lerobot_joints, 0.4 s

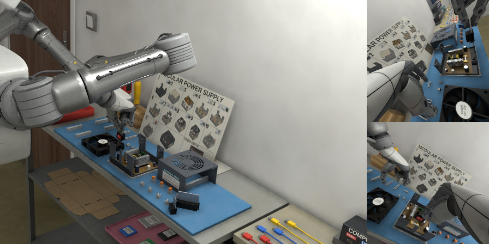R joints 101 36 -95 121 -130 79 -58, 520 7 178, 12 10 -99, 99 -6 12, 0, tips 18 45 134, 18 57 136, 7 49 67, -11 47 60. L joints 83 64 -105 113 60 -23 35, 636 168 110, 0 0 -100, -63 77 0, 46, tips 12 -8 134, 16 -93 135, 7 -47 80, -11 -44 71. Torso joints 782. Base. Camera -435 -1270 922, 64 65 -41, 74 -67 9
{"right_j1.pos": 101.0, "right_j2.pos": 35.8, "right_j3.pos": -95.2, "right_j4.pos": 121.2, "right_j5.pos": -130.3, "right_j6.pos": 79.3, "right_j7.pos": -58.0, "right_grip.pos": 0, "right_thumb_x.pos": 17.6, "right_thumb_y.pos": 44.8, "right_thumb_z.pos": 134.3, "right_index_x.pos": 18.1, "right_index_y.pos": 56.7, "right_index_z.pos": 135.8, "right_middle_x.pos": 6.8, "right_middle_y.pos": 48.8, "right_middle_z.pos": 67.5, "right_ring_x.pos": -11.1, "right_ring_y.pos": 47.1, "right_ring_z.pos": 60.3, "left_j1.pos": 83.1, "left_j2.pos": 63.5, "left_j3.pos": -105.2, "left_j4.pos": 113.0, "left_j5.pos": 60.4, "left_j6.pos": -23.2, "left_j7.pos": 34.7, "left_grip.pos": 44, "left_thumb_x.pos": 11.7, "left_thumb_y.pos": -8.3, "left_thumb_z.pos": 133.9, "left_index_x.pos": 16.4, "left_index_y.pos": -93.2, "left_index_z.pos": 135.4, "left_middle_x.pos": 6.7, "left_middle_y.pos": -47.3, "left_middle_z.pos": 80.3, "left_ring_x.pos": -10.7, "left_ring_y.pos": -43.6, "left_ring_z.pos": 71.3, "t1.pos": 782.5, "forward.pos": 0.0, "left.pos": 0.0, "turn_left.pos": 0.0}

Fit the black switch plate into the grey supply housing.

{"right_j1.pos": 98.6, "right_j2.pos": 33.9, "right_j3.pos": -96.4, "right_j4.pos": 121.0, "right_j5.pos": -134.3, "right_j6.pos": 78.6, "right_j7.pos": -57.0, "right_grip.pos": 0, "right_thumb_x.pos": 20.6, "right_thumb_y.pos": 75.8, "right_thumb_z.pos": 119.3, "right_index_x.pos": 23.9, "right_index_y.pos": 25.5, "right_index_z.pos": 119.5, "right_middle_x.pos": 6.8, "right_middle_y.pos": 48.0, "right_middle_z.pos": 68.0, "right_ring_x.pos": -11.1, "right_ring_y.pos": 46.6, "right_ring_z.pos": 60.5, "left_j1.pos": 83.1, "left_j2.pos": 63.6, "left_j3.pos": -105.1, "left_j4.pos": 113.1, "left_j5.pos": 60.3, "left_j6.pos": -23.2, "left_j7.pos": 34.8, "left_grip.pos": 44, "left_thumb_x.pos": 11.4, "left_thumb_y.pos": -8.1, "left_thumb_z.pos": 133.8, "left_index_x.pos": 16.8, "left_index_y.pos": -93.2, "left_index_z.pos": 135.4, "left_middle_x.pos": 6.8, "left_middle_y.pos": -47.3, "left_middle_z.pos": 80.4, "left_ring_x.pos": -10.8, "left_ring_y.pos": -43.7, "left_ring_z.pos": 70.5, "t1.pos": 782.5, "forward.pos": 0.0, "left.pos": 0.0, "turn_left.pos": 0.0}
